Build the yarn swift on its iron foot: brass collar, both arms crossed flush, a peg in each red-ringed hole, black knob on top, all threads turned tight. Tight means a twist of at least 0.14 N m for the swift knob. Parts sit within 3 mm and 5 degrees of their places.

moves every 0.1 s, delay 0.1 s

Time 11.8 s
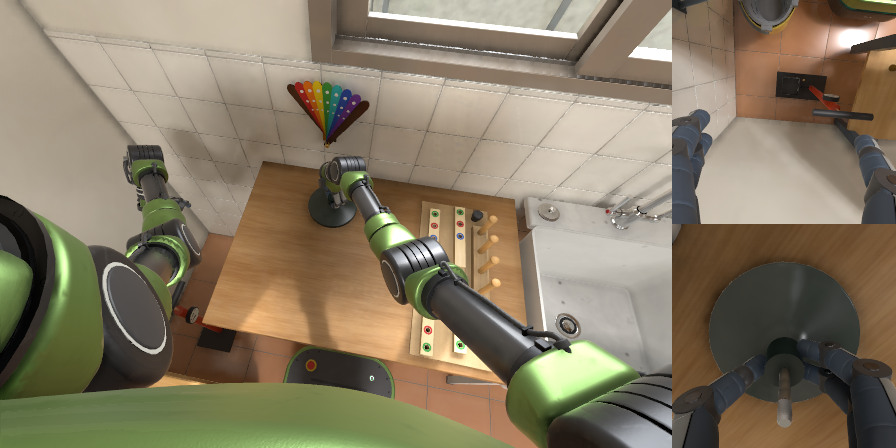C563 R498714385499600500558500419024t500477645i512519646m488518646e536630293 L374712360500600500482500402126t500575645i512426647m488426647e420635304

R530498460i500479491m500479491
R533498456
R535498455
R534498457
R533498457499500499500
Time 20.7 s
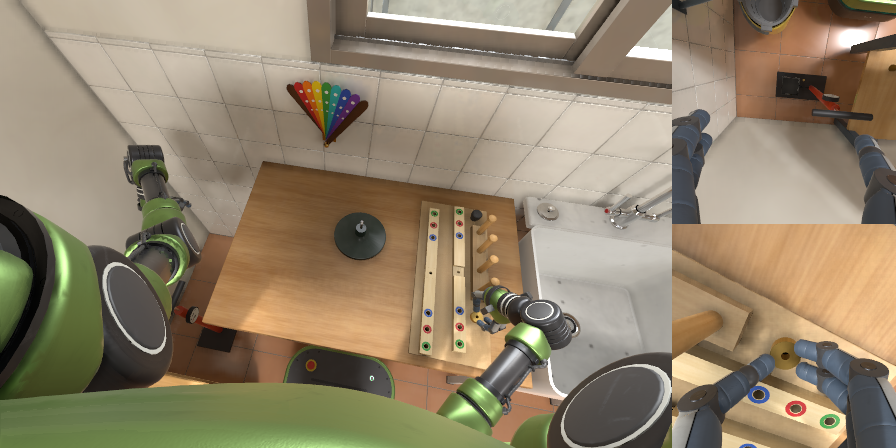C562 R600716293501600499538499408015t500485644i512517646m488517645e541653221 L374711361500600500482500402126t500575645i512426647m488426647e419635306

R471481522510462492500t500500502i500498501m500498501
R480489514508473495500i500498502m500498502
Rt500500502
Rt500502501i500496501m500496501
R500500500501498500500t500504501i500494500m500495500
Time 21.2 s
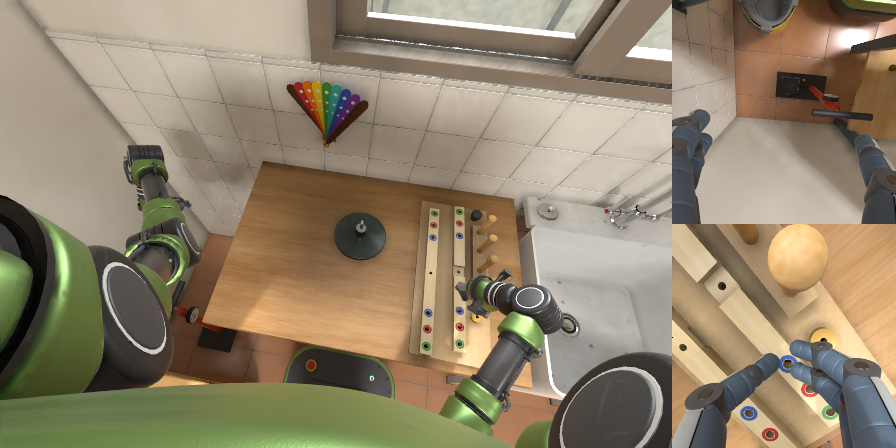C562 R591708301508599510572501430008t500487645i512514647m488512647e543653218 L374711361500600500482500402126t500575645i512426647m488426647e419635306

Rt500504500i500494499m500494499
Rt500505500i500494499m500494499
Rt500503499i500497499m500497499
Rt500506497i500495498m500496498
R505500496499505501500t500500499i500501500m500502500
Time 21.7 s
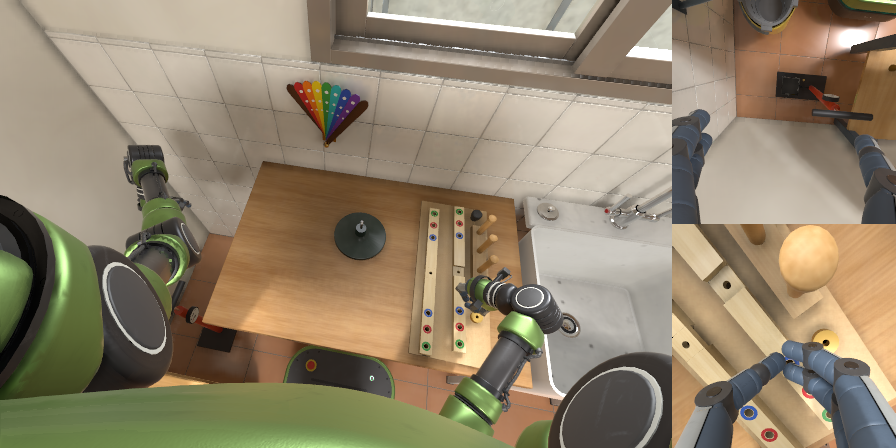C562 R591708301508599510573502432000t500493645i512506646m488505646e543653218 L374711361500600500482500402126t500575645i512426647m488426647e419635306

R510500491498512502500t500485501i500515501m500515501
R517501486496522504500t500476501i500524501m500522501
R521501482494531507500t500472501i500526501m500526501
R522501481494532507500i500519500m500520500
R521501483495528507500
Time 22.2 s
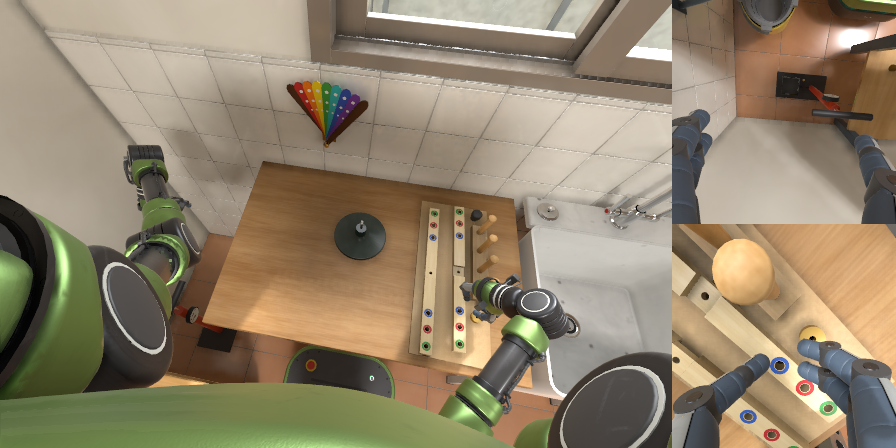C562 R595709298506600506559501419033t500474646i512525647m488523647e541653219 L374711361500600500482500402126t500575645i512426647m488426647e419635306

R515501487497520504500
hold
R504500496
hold
hold
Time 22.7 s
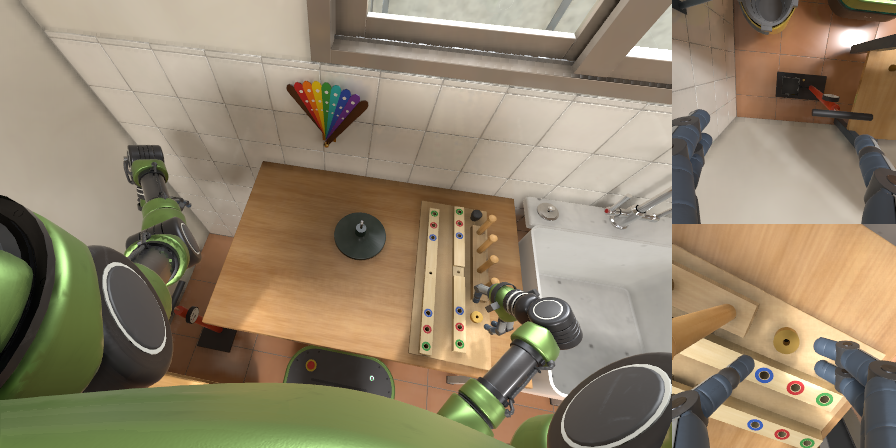C562 R600709293500600500535500406054t500464646i512535647m488535647e540653221 L374711361500600500482500402126t500575645i512426647m488426647e419635306

Rt500502500i500498500m500498500
R501502499500499500500t500505500i500495500m500495500
R501504499500497500500
R501506499500496500500t500505500i500495500m500495500
R501507498500496500500t500505500i500495500m500495500
R501508498500496501500t500502500i500498500m500499500
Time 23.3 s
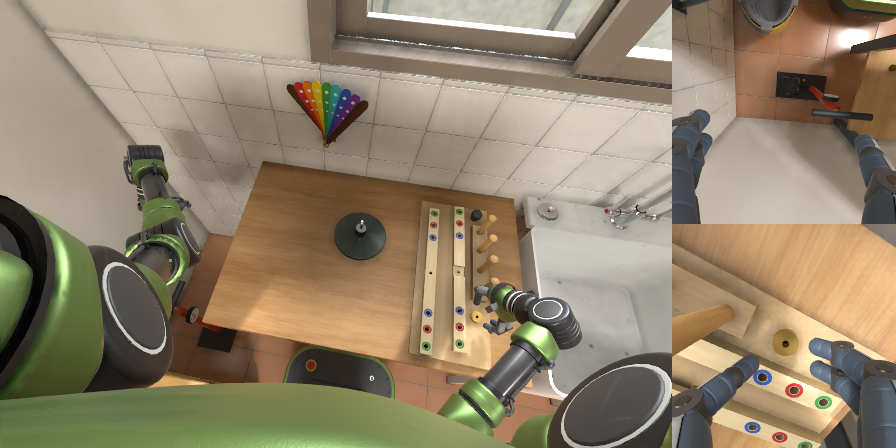C562 R600710293500600500538500407044t500469646i512530647m488530647e541653221 L374711361500600500482500402126t500575645i512426647m488426647e419635306

R501508498500496501500t500505499i500496499m500496499
R501508499500495500500t500501500i500499500m500499500
R500508499500496500500t500505499i500496499m500496499
R500508499t500500501i500499500m500499500
R500507499t500499500
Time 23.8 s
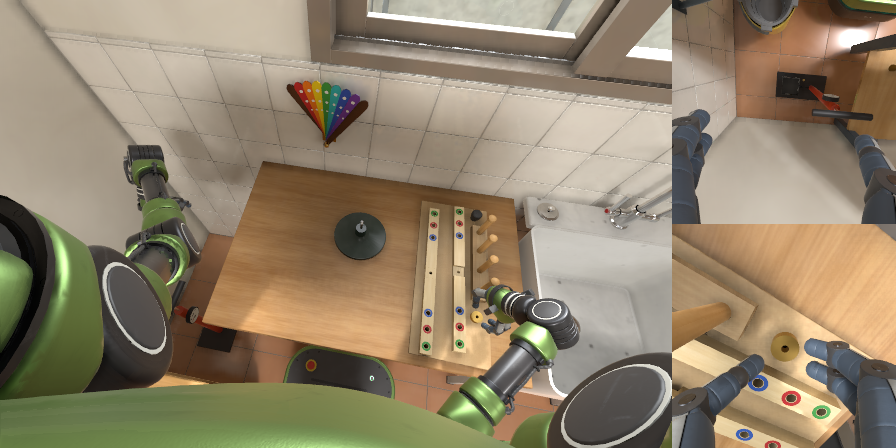C562 R600714293500600500543500410035t500474645i512526646m488527646e542653222 L374711361500600500482500402126t500575645i512426647m488426647e419635306

R501508499
R501508499t500499500
R501508499
R501507499
R500508499
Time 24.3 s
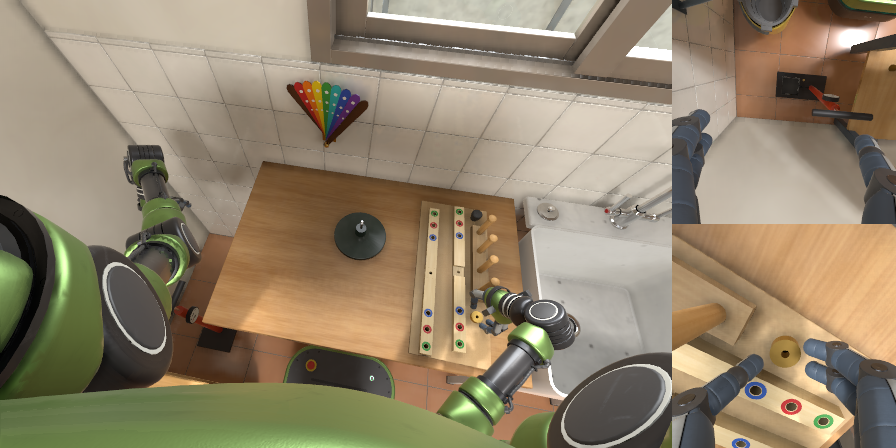C562 R600717293500600500543500410037t500472645i512526646m488526646e542653222 L374711361500600500482500402126t500575645i512426647m488426647e419635306

R500508499
R500507499
R501506499
R501505499
R501504499
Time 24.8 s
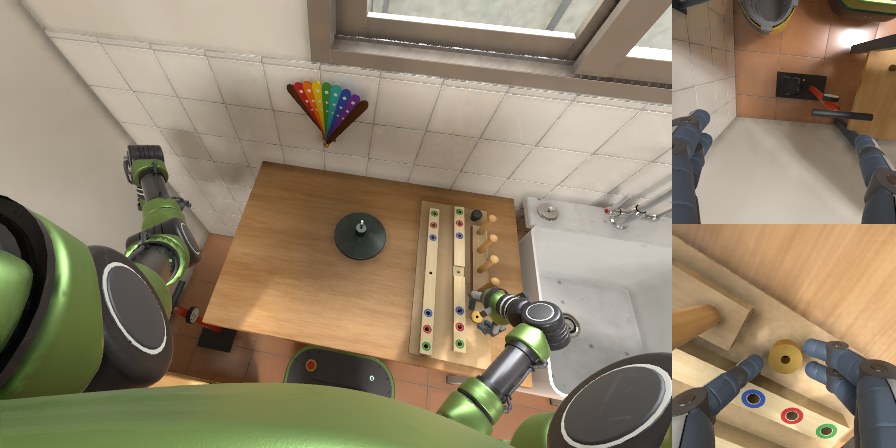C562 R600719293500600500543500410037t500472645i512526646m488526646e542653222 L374711361500600500482500402126t500575645i512426647m488426647e419635306

R501504499
R501503499
R500503499
R500503499
hold
R501500499
hold
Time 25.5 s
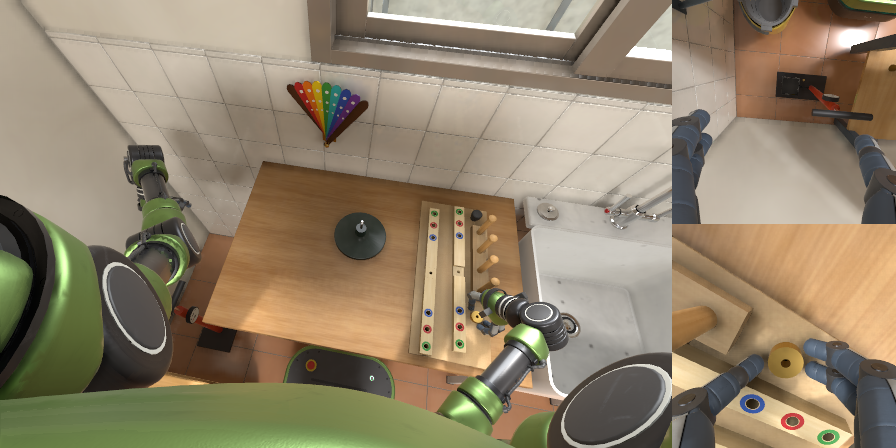C562 R600721293500600500543500410036t500473645i512526646m488526646e542653222 L374711361500600500482500402126t500575645i512426647m488426647e419635306

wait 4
Rt500505500i500496500m500496500
hold
R500500498i500496500m500496500
Rt500505500i500496500m500496500
Rt500505500i500496500m500496500
Rt500501500i500496500m500496500
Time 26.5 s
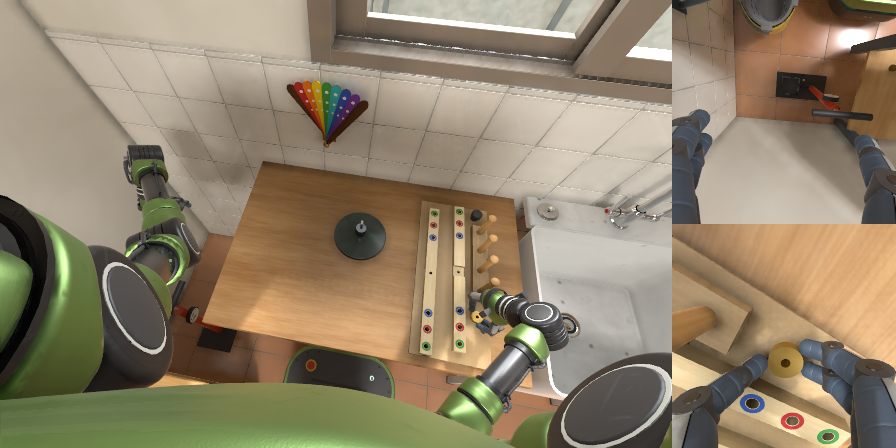C562 R600721293500600500543500410028t500477646i512522646m488522646e542653222 L374711361500600500482500402126t500575645i512426647m488426647e419635306

Rt500499500i500496500m500501500
R501499499t500505498i500498499m500498499
R501490499499499500500t500510496i500495498m500495498
R499479501499497499500t500512496i500494498m500493498
R489470509501485497500t500508498i500495499m500494499
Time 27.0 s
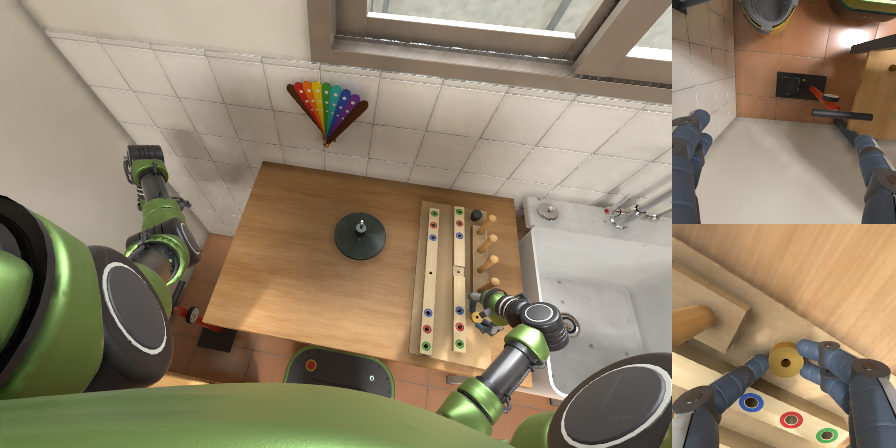C562 R600720293500600500543500410024t500479645i512520646m488521646e542653222 L374711361500600500482500402126t500575645i512426647m488426647e419635306

R477469518504472495500i500494498
R468473524509460491500m500493498
R464479527514453488500t500508497i500492497m500492497
R463484526515448487500t500510497m500491497
R464487526514446487500i500492497
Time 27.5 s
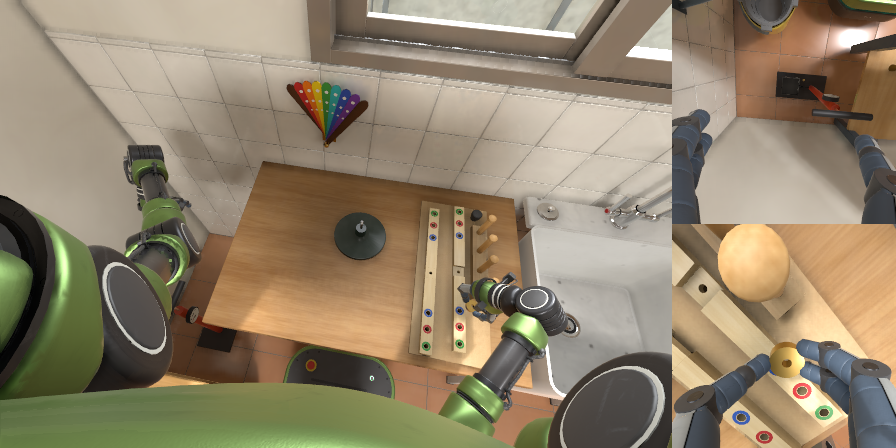C562 R592710299508599508573500431023t500480645i512520646m488521646e543653219 L374711361500600500482500402126t500575645i512426647m488426647e419635306

R466489526512445486500
R468490525511445485500
R469491524510445483500
R470492523510445482500
R470492523509446481500
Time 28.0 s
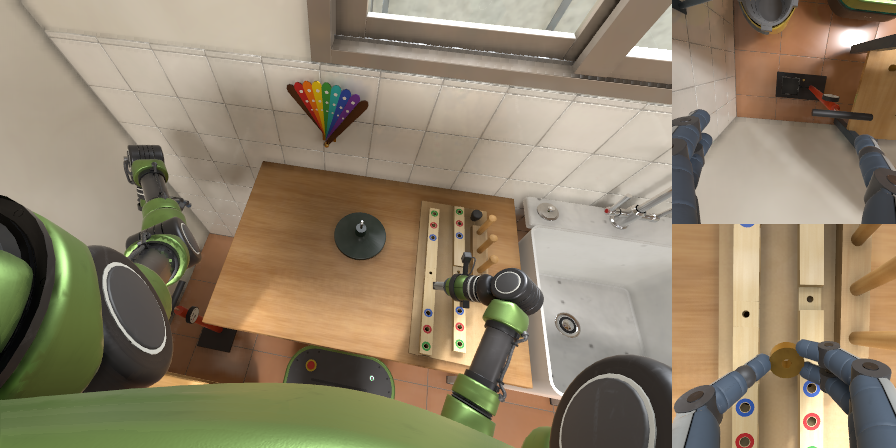C562 R579705310513594532599487498023t500480645i512519646m488521646e547653217 L374711361500600500482500402126t500575645i512426647m488426647e419635306

R470492522509446479500
R471492522508447478500
R472493522507447476500
R472493522506448475500
R472493522506448474500
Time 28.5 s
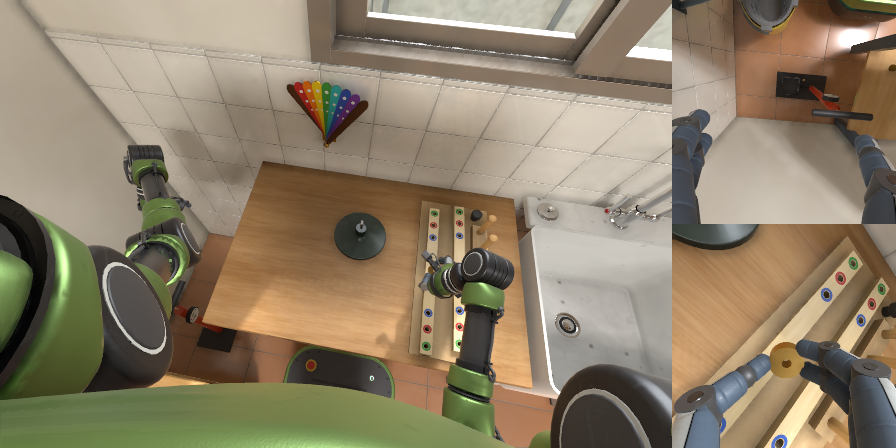C562 R567702320508586551568458560023t500480645i512519646m488521646e553654219 L374711361500600500482500402126t500575645i512426647m488426647e419635306

R472492522504448474500
R472492522503448473500
R471492523502449472500
R471492523501449472500
R471492524500449471500
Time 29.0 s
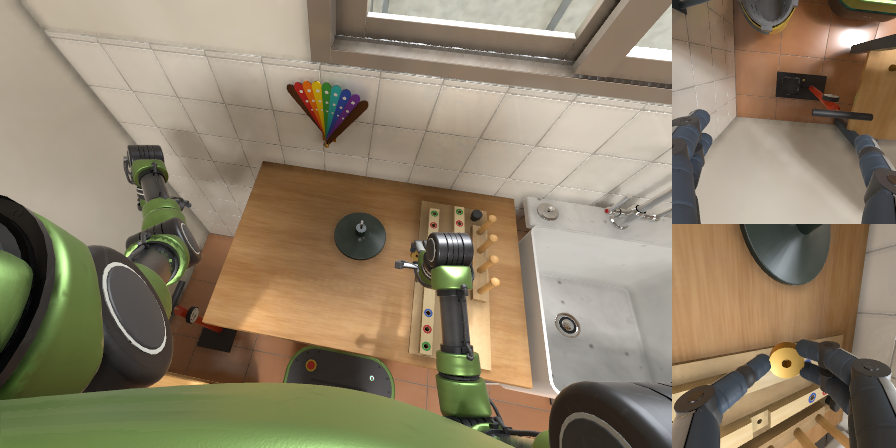C563 R556699329499581558496442581023t500480645i512519646m488520646e557655225 L374711361500600500482500402126t500575645i512426647m488426647e419635306

R471492524498449471500
R470491525497449472500
R469491526495449473500
R467491527492449474500
R467491528489449475500
